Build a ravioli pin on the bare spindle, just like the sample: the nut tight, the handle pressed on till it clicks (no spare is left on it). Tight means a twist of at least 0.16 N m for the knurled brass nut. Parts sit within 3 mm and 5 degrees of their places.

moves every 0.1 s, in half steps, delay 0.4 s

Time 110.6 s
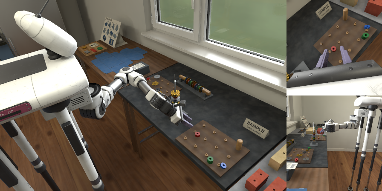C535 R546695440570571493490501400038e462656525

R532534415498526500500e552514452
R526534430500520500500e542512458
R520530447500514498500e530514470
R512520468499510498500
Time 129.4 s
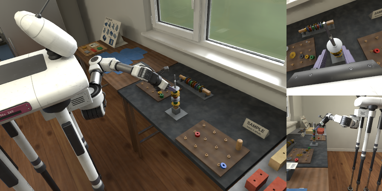C535 R526673499562571533547500412041e417635533

R473534607492478500500e447532488
R471532606492480500500
R471534606492480500500
R473534607491480502500
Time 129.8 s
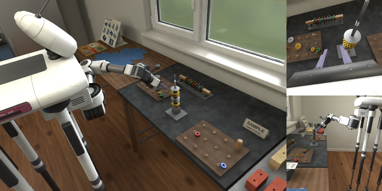C535 R515676513558573536556496418038e400638531

R473534607491480502500
R473534607492480500500
R473532607492480500500
R471532606492480500500
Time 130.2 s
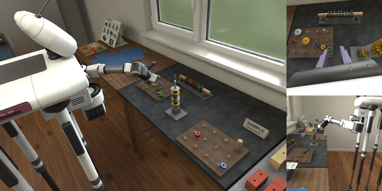C535 R510683536552575540568491427038e390645528

R471534606492480500500
R473534607492480500500e508510502
R474534605492480500500
R474532605494480501500
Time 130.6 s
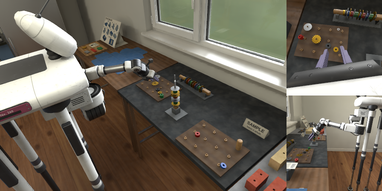C535 R504690558546578542578487439038e387650527

R474532605492478500500
R474532603491478502500
R476534597491480502500
R477538591494482501500
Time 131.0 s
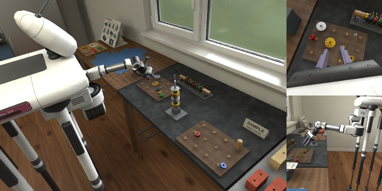C535 R498697581540581543586484452038e388653527

R482536576494484499500
R487530555496488499500
R492518533
R497508514500496500500
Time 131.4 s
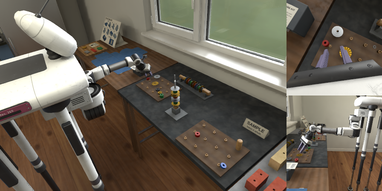C535 R493704602532584543592482466038e395656530

hold
R502500499
hold
hold
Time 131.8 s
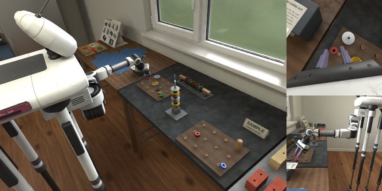C535 R490710613530585542594480473038e401659531

hold
R502498500
hold
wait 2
R504518501
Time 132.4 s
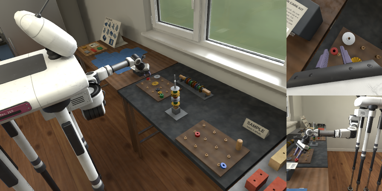C535 R490710613529585543595481474038e401659531

R505538503
R505546503
R501538502
R500522500
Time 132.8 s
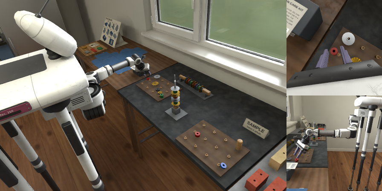C535 R491710613529585543595481474038e402659531

hold
hold
R500500500500500502484
hold
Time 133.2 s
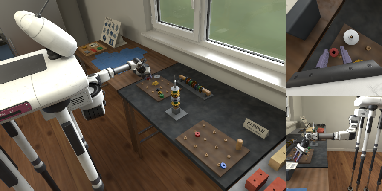C535 R491718613529586543595481474038e403663531

hold
hold
hold
hold
R500496500
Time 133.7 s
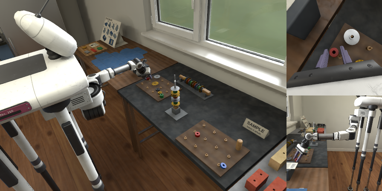C535 R491719613529586543595481474038e404663531

R498476500500500500495
R501452496
R506430483502504499500
R510422463502506499500
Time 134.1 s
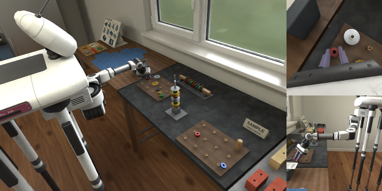C535 R491719613529586543595481474027e404663531

R518426440504512499500
R526436422506518499500
R530442413508520500500
R529444408508518500500
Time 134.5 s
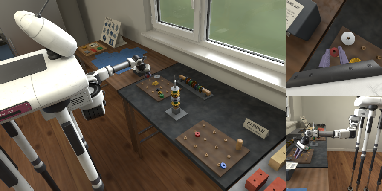C535 R492710612529585543594481473026e402659532

R529444408506518499500
R531442409506518499500
R531444409506518499500
R529444408508518500500
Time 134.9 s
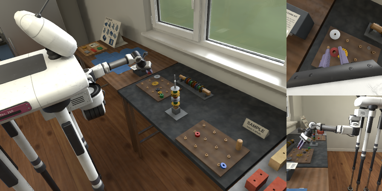C535 R497695597535583544591482462026e395652530

R529444410508520500500
R531444411506520499500
R531444409506518499500
R532442407506518499500
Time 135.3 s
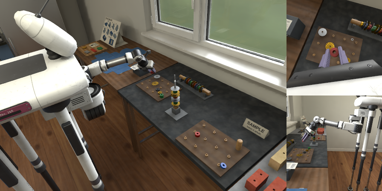C535 R503684577540581544585484450026e391646529

R529442408508518500500
R529444410508518500500
R529446410506518499500
R531444409506518499500
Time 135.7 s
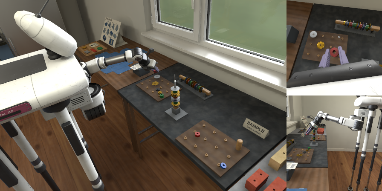C535 R509672558546578542577487438026e392639528

R529444410508518500500
R529444408508520500500
R533450411508522500500
R538458416508522500500
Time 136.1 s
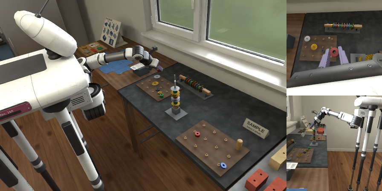C535 R515660539552575540569491428026e396632528

R549474419506518499500
R556488425504514499500
R550500442504510499500
R537506463504508499500
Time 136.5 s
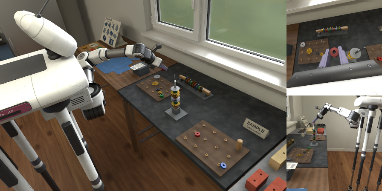C535 R521648520558573537558496418026e404623528

R520504484
R507500496
hold
hold
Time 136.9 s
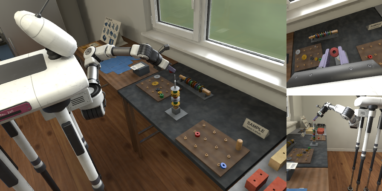C535 R532645504561571534549499413026e417617528

hold
hold
R498502501
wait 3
R500510500
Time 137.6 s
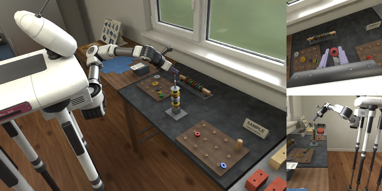C535 R534645502562571533547500412026e420617528

R500522498
R502532499
R502536500
R500544500
R498550500
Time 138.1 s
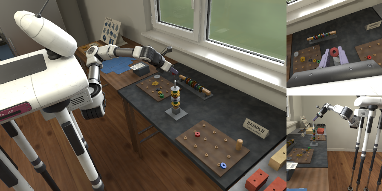C535 R534647502562571533547500412026e420617528

R500558498e498520508
R500560500e501520506
R500554500
R500544500
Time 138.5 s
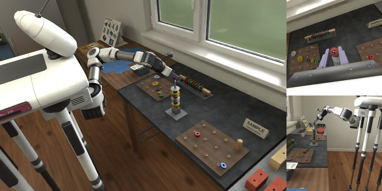C535 R534655502562571533547500412026e420620529

R500534500
R500524498
hold
R500502500
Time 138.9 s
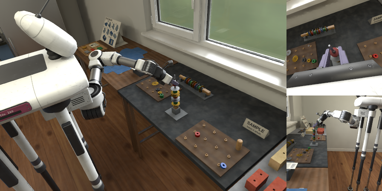C535 R534667502562571533547500412026e420625531

hold
hold
R500500500500500500514
R500500500500500500510
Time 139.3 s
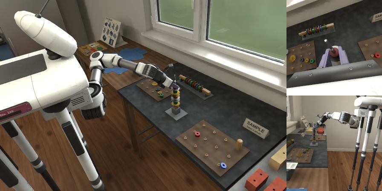C535 R534671502562571533547500412026e421627531

hold
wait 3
R496498499
R480492489
R458486484500500500528
